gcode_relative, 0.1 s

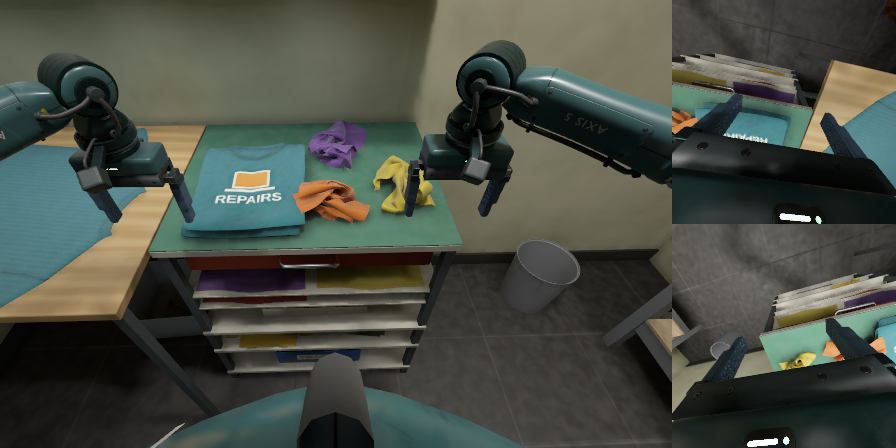R 497 -179 1001, 0 0 -100, 0 100 0, 110. L 493 299 991, 0 0 -100, 0 100 0, 110. Base. Head 0 46. Camera 110 0 1362, 70 0 -72, 0 -100 0

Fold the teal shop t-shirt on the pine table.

M100 (base) 0.1 1.2 0.0
